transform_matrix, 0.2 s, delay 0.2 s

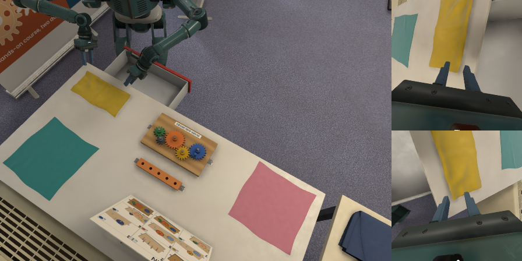R 415 -228 876, 57 -9 -82, 68 -51 53, 36. L 551 -7 874, 20 -62 -76, -68 48 -56, 33. Base. Camera 1345 231 1955, -42 8 -90, 6 100 6
right matrix: 0.468 0.679 0.565 0.415 0.854 -0.513 -0.091 -0.228 0.228 0.525 -0.820 0.876; gripper: 0.036
left matrix: -0.708 -0.677 0.201 0.551 -0.629 0.475 -0.615 -0.007 0.321 -0.562 -0.762 0.874; gripper: 0.033
base: 0.000 0.000 0.000

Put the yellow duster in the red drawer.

right matrix: 0.664 0.584 0.466 0.446 0.694 -0.713 -0.096 -0.238 0.277 0.387 -0.879 0.895; gripper: 0.041
left matrix: -0.810 -0.561 0.171 0.540 -0.558 0.647 -0.520 -0.014 0.181 -0.517 -0.837 0.895; gripper: 0.041
